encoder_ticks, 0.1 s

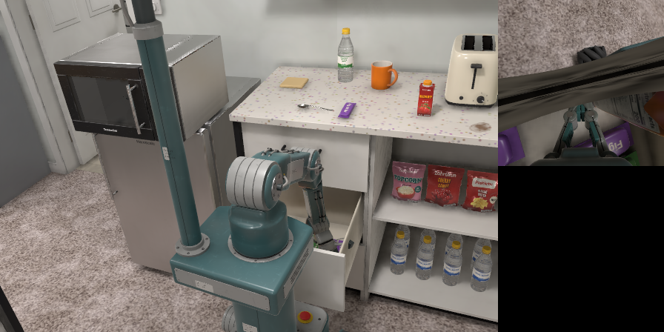R joints -2 107 57 139 -48 -48, 425 -82 374, -33 -51 -79, -94 13 31, 0. Camera -752 -443 1586, 74 43 -51, 45 -89 -10
2020,3265,2695,3624,1499,1502,0

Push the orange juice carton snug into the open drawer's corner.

2021,3263,2702,3620,1502,1507,0
